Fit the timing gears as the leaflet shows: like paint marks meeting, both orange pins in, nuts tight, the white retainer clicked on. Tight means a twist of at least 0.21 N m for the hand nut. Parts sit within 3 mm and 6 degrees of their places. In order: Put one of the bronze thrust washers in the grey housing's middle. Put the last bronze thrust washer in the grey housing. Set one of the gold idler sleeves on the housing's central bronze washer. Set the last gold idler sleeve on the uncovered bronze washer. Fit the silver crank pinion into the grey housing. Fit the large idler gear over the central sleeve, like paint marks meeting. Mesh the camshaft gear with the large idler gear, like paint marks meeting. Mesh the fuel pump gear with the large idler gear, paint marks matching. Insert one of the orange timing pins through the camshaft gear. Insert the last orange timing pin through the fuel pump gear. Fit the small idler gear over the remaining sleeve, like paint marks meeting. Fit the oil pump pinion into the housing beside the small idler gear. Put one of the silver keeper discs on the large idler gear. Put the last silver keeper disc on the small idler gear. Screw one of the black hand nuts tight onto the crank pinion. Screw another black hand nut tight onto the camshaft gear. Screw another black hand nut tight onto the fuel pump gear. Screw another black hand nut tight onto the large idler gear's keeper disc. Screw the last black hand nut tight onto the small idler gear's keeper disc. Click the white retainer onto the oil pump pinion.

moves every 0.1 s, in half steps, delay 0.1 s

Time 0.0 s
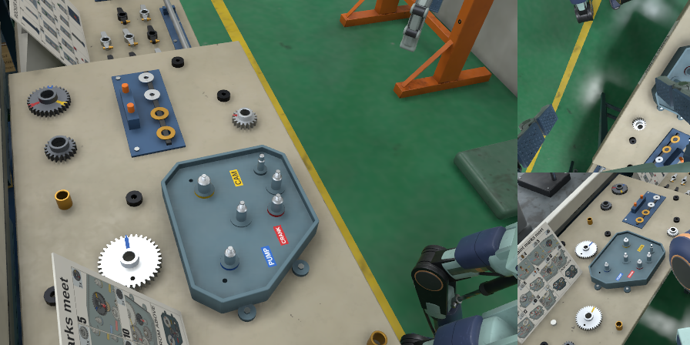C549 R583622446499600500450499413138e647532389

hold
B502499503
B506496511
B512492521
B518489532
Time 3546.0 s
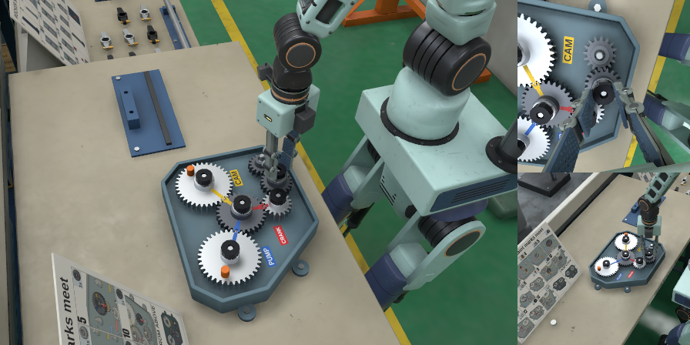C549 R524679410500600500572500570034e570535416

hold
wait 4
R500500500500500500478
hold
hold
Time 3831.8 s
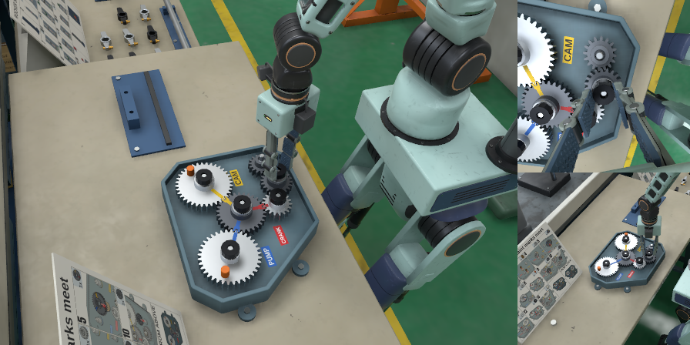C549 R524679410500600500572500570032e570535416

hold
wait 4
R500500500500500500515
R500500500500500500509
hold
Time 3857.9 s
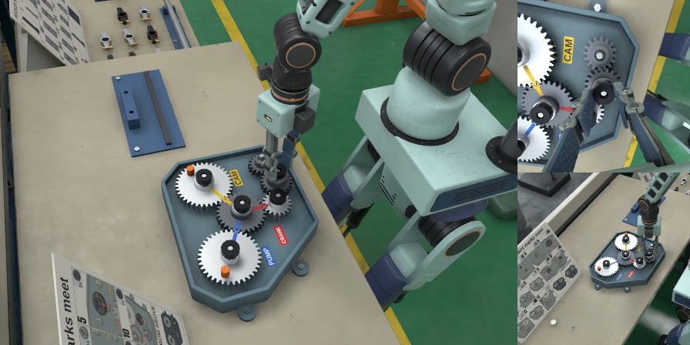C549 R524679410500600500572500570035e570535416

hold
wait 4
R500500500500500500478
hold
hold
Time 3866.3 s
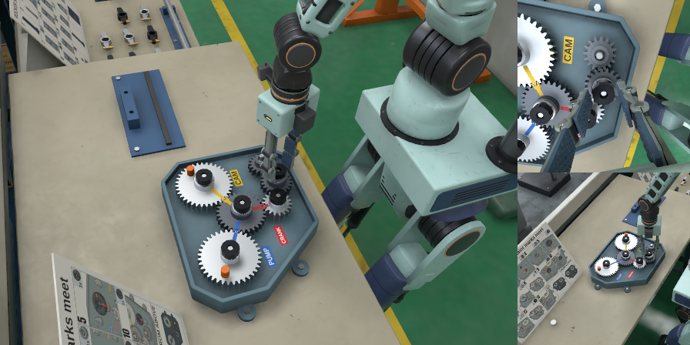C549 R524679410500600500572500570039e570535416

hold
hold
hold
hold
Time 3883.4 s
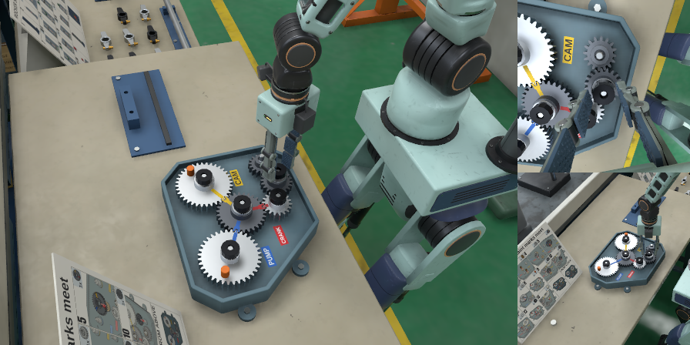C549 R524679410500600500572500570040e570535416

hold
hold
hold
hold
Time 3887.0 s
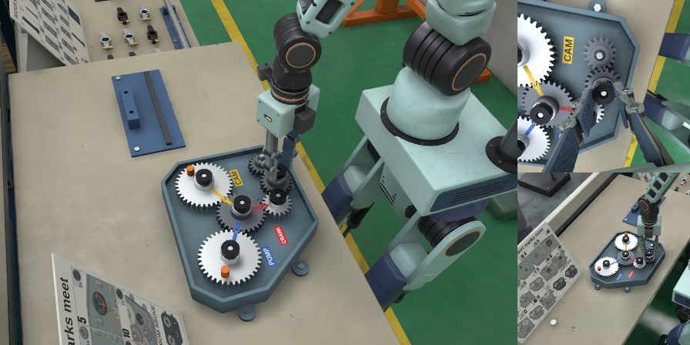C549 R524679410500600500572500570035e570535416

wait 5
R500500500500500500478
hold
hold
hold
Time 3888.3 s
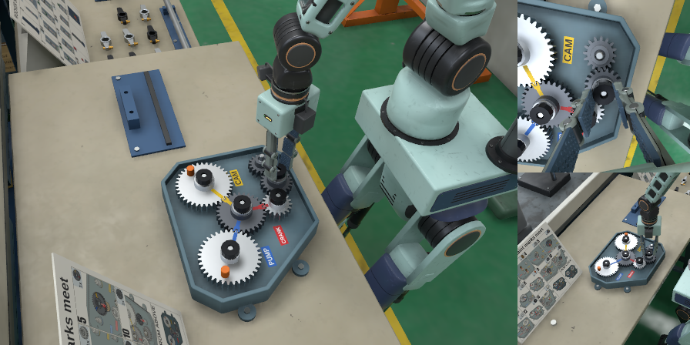C549 R524679410500600500572500570031e570535416

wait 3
R500500500500500500514
R500500500500500500509
hold
hold
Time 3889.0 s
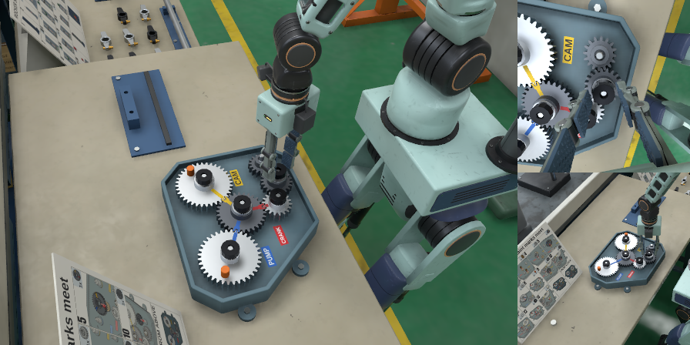C549 R524679410500600500572500570040e570535416

hold
hold
hold
hold
R500500500500500500478
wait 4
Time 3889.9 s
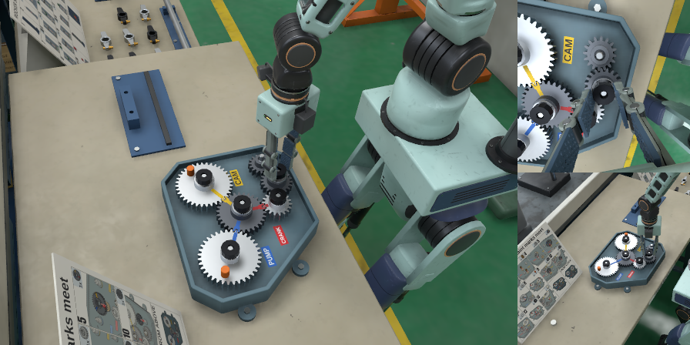C549 R524679410500600500572500570032e570535416

hold
hold
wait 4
R500500500500500500514
R500500500500500500509
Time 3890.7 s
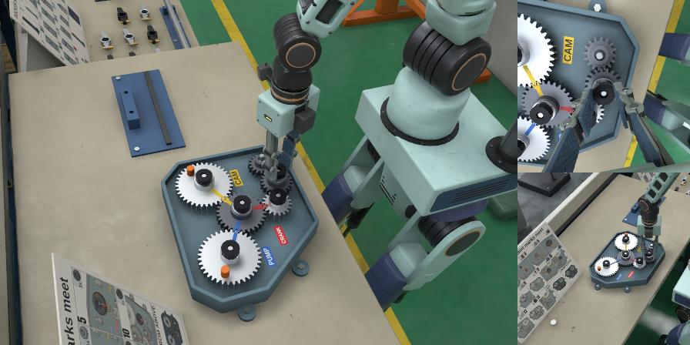C549 R524679410500600500572500570031e570535416

hold
hold
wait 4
R500500500500500500478
hold
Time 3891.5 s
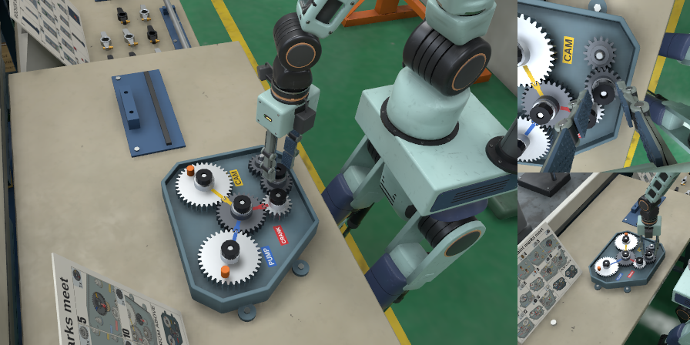C549 R524679410500600500572500570040e570535416

hold
hold
hold
hold
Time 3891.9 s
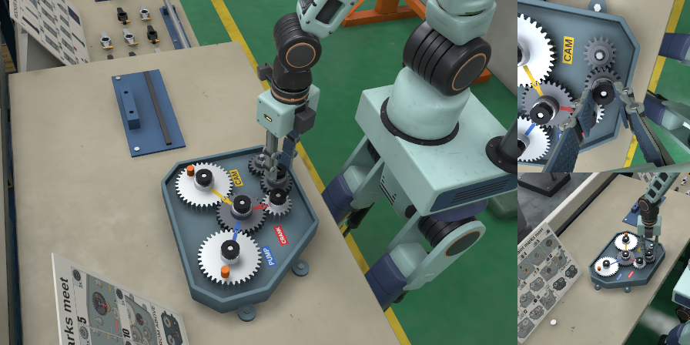C549 R524679410500600500572500570032e570535416

hold
hold
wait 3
R500500500500500500515
R500500500500500500509
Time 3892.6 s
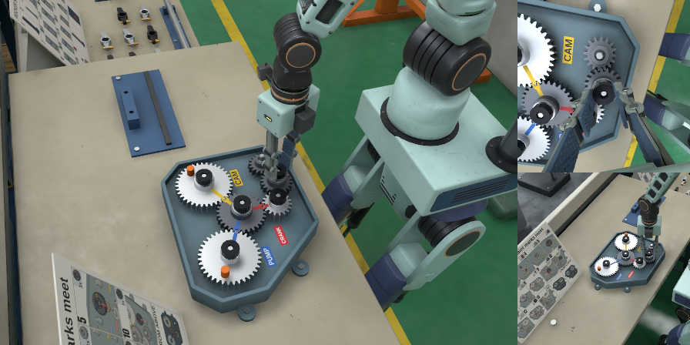C549 R524679410500600500572500570032e570535416

hold
hold
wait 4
R500500500500500500478
hold
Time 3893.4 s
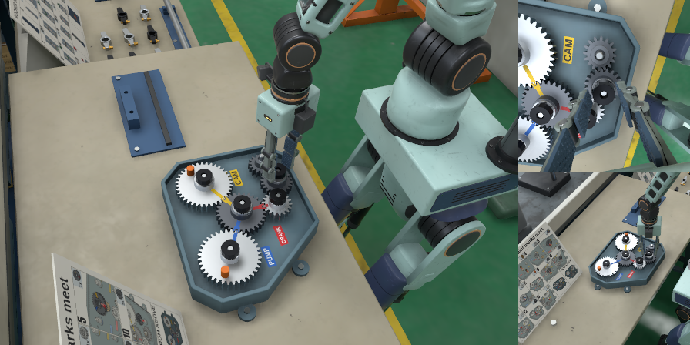C549 R524679410500600500572500570040e570535416

hold
hold
hold
hold
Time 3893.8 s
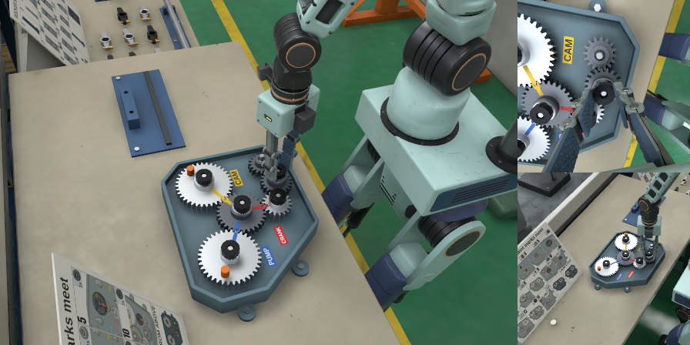C549 R524679410500600500572500570031e570535416

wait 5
R500500500500500500514
R500500500500500500509
hold
hold
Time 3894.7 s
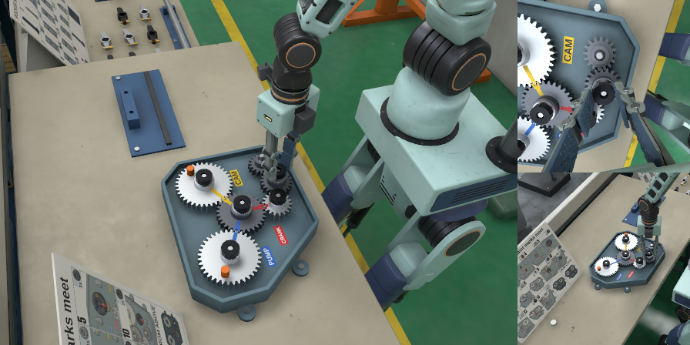C549 R524679410500600500572500570038e570535416

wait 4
R500500500500500500478
hold
hold
hold
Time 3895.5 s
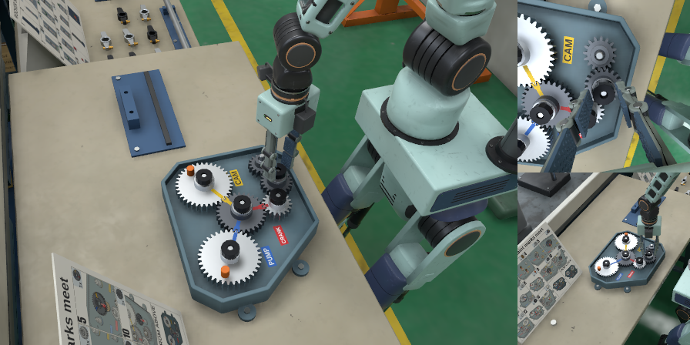C549 R524679410500600500572500570034e570535416

hold
hold
hold
hold
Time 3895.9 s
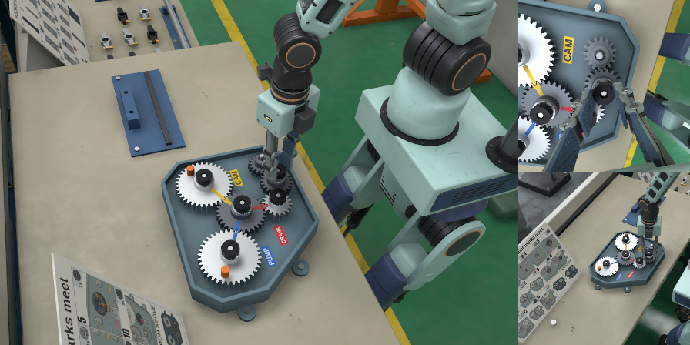C549 R524679410500600500572500570031e570535416

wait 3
R500500500500500500514
R500500500500500500509
hold
hold
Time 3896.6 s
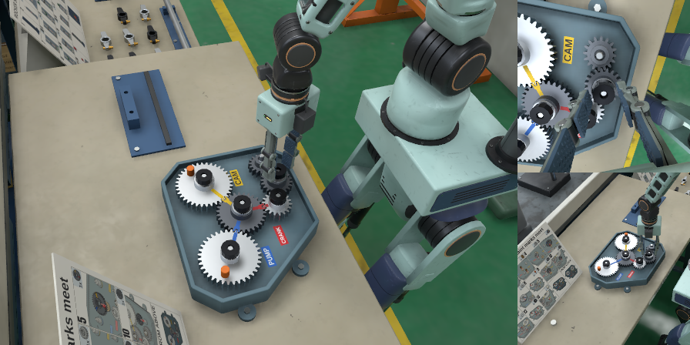C549 R524679410500600500572500570040e570535416

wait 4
R500500500500500500478
hold
hold
hold
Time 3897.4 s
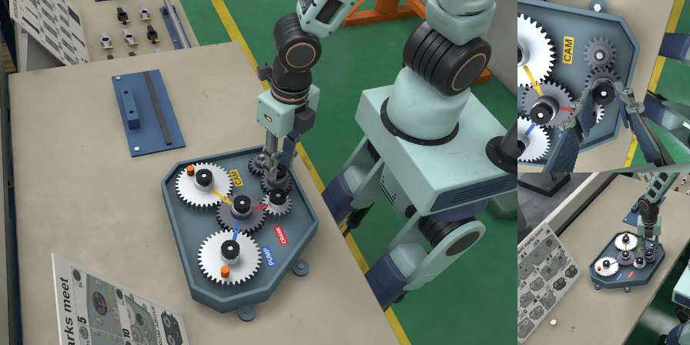C549 R524679410500600500572500570032e570535416

hold
hold
hold
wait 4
R500500500500500500515
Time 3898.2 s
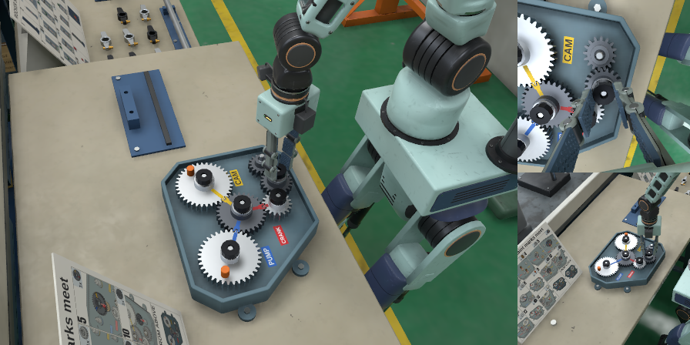C549 R524679410500600500572500570031e570535416

R500500500500500500509
hold
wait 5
R500500500500500500478
hold
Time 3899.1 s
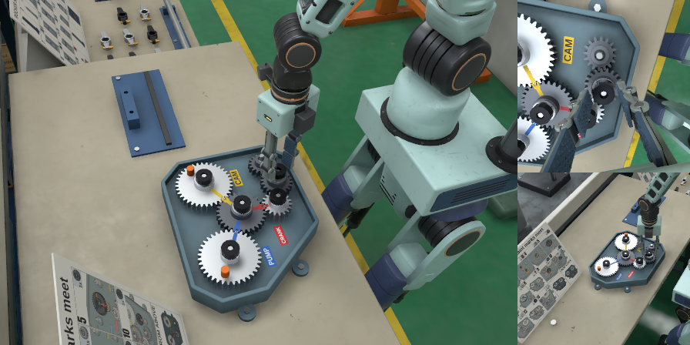C549 R524679410500600500572500570040e570535416

hold
hold
hold
hold
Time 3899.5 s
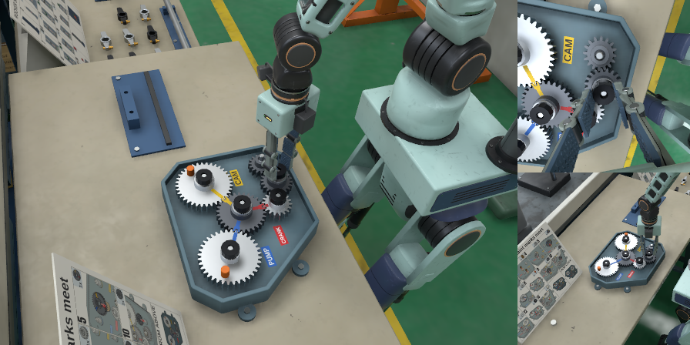C549 R524679410500600500572500570032e570535416

hold
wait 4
R500500500500500500515
R500500500500500500509
hold
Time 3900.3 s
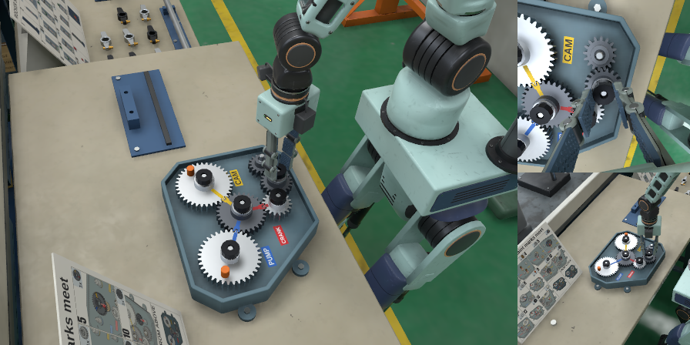C549 R524679410500600500572500570032e570535416

hold
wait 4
R500500500500500500478
hold
hold
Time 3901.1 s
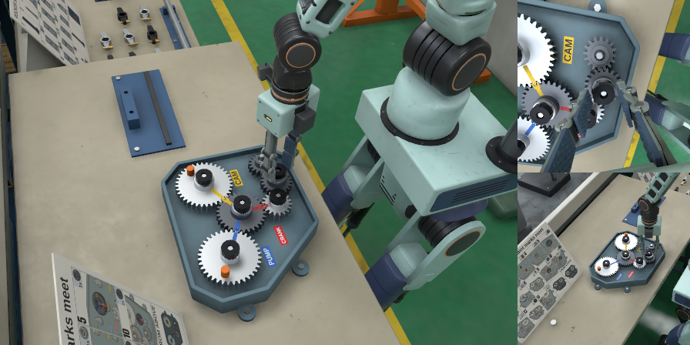C549 R524679410500600500572500570038e570535416

hold
hold
hold
hold
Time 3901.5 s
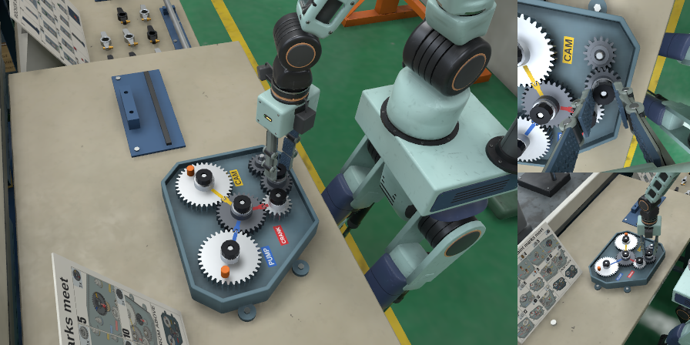C549 R524679410500600500572500570031e570535416

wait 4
R500500500500500500514
R500500500500500500509
hold
hold
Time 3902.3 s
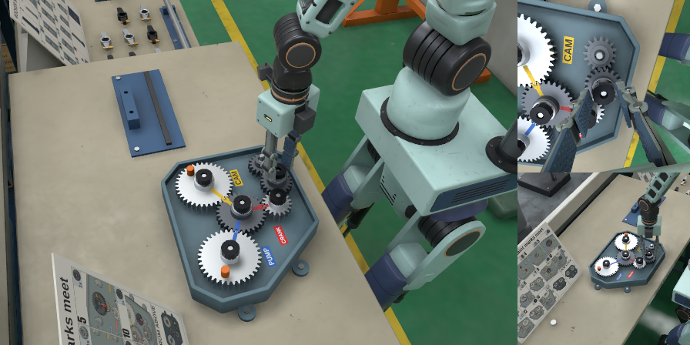C549 R524679410500600500572500570041e570535416

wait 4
R500500500500500500478
hold
hold
hold
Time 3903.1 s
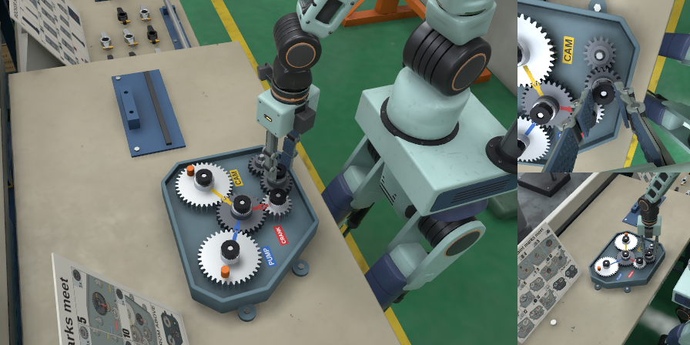C549 R524679410500600500572500570032e570535416

hold
hold
hold
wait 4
R500500500500500500515
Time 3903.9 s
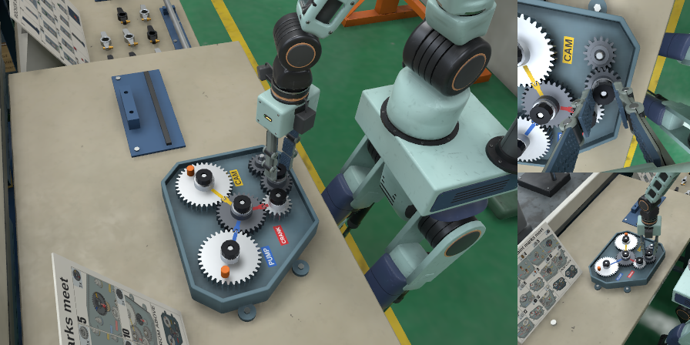C549 R524679410500600500572500570031e570535416

R500500500500500500509
hold
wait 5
R500500500500500500478
hold
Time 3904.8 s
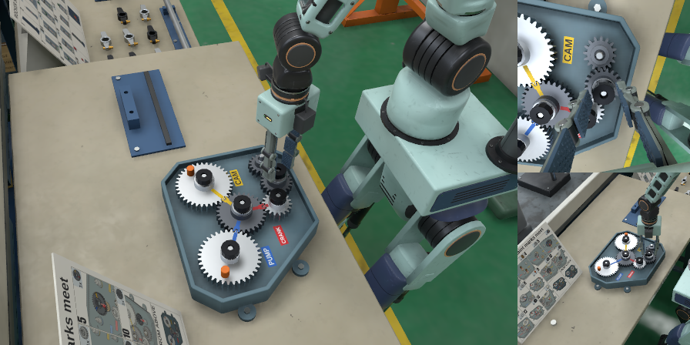C549 R524679410500600500572500570040e570535416

hold
hold
hold
hold
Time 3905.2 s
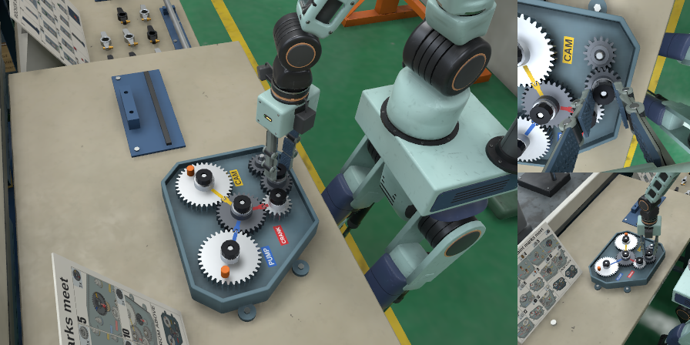C549 R524679410500600500572500570032e570535416

hold
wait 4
R500500500500500500514
R500500500500500500509
hold
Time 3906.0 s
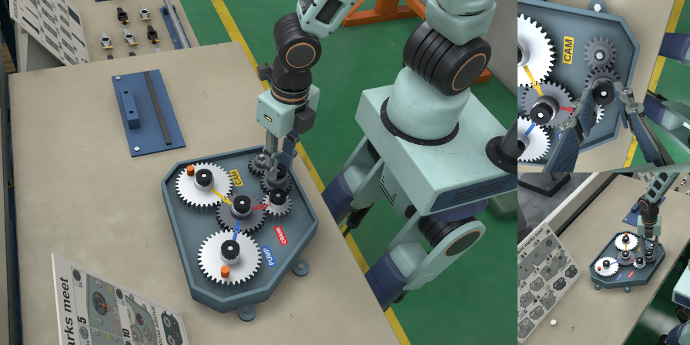C549 R524679410500600500572500570032e570535416

hold
hold
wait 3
R500500500500500500478
hold
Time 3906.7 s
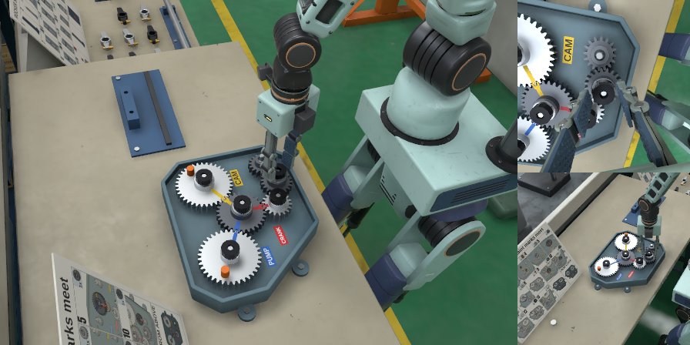C549 R524679410500600500572500570040e570535416

hold
hold
hold
hold
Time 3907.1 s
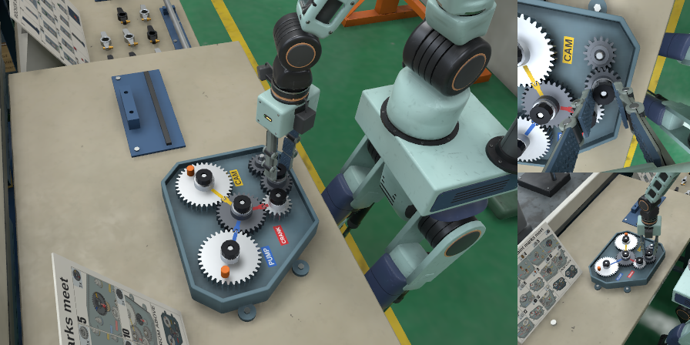C549 R524679410500600500572500570032e570535416

hold
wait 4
R500500500500500500515
R500500500500500500509
hold
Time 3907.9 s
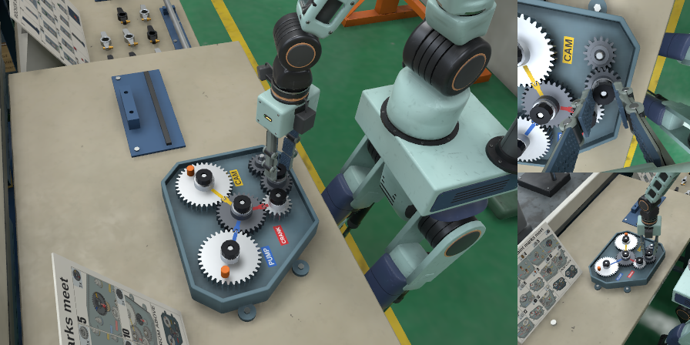C549 R524679410500600500572500570033e570535416

hold
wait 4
R500500500500500500478
hold
hold
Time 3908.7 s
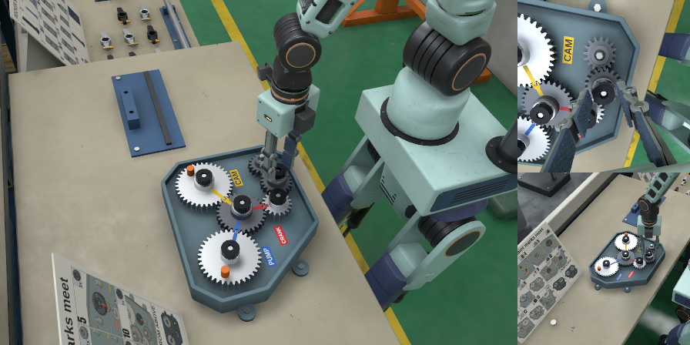C549 R524679410500600500572500570037e570535416

hold
hold
hold
hold
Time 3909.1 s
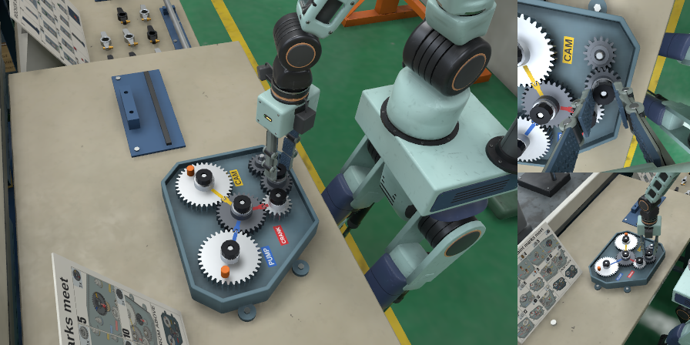C549 R524679410500600500572500570031e570535416

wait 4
R500500500500500500514
R500500500500500500509
hold
hold
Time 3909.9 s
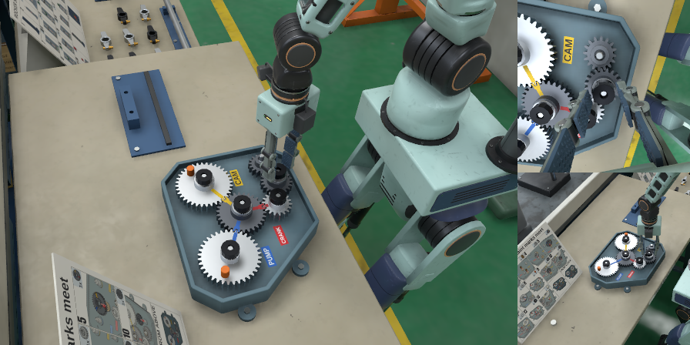C549 R524679410500600500572500570040e570535416

hold
hold
hold
hold
R500500500500500500478
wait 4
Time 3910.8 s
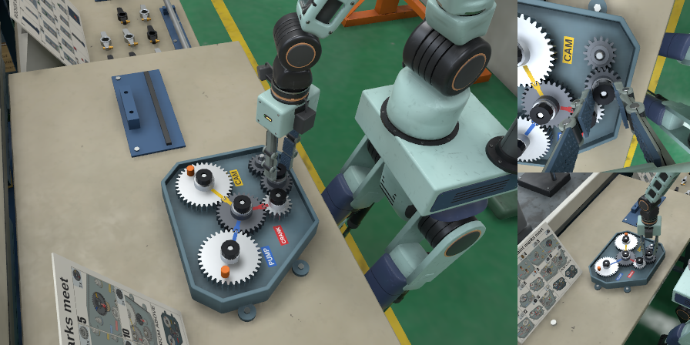C549 R524679410500600500572500570032e570535416

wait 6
R500500500500500500515
R500500500500500500509
hold
hold
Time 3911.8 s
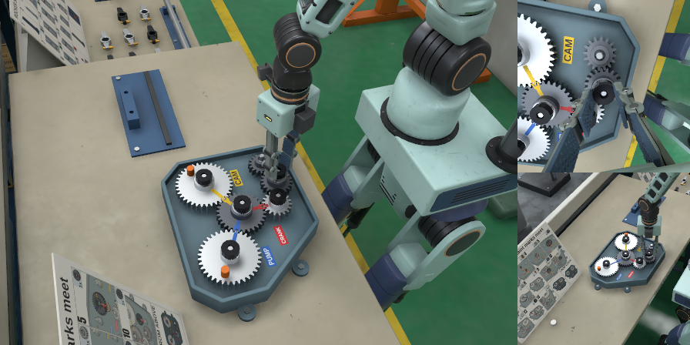C549 R524679410500600500572500570031e570535416

hold
hold
hold
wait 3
R500500500500500500478
